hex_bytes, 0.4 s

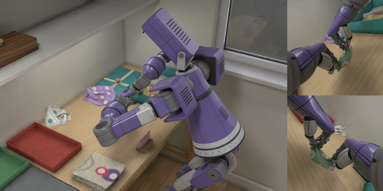R -125 1200 1659, -8 99 -7, -99 -7 11, 0, tips 17 34 124, 21 49 125, 7 49 125, -13 47 122. L -149 1200 1579, 3 99 10, 50 8 -86, 0, tips 14 -39 125, 21 -54 127, 4 -52 126, -13 -47 122. Base. Camera 1281, 0 55 83, 100 0 0

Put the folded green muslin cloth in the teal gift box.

7988EE66E7B78227FCFFF8008008008008008008008008008008008007CE6F367C83381F81AFFF800800800800800800800800800800800800800800800
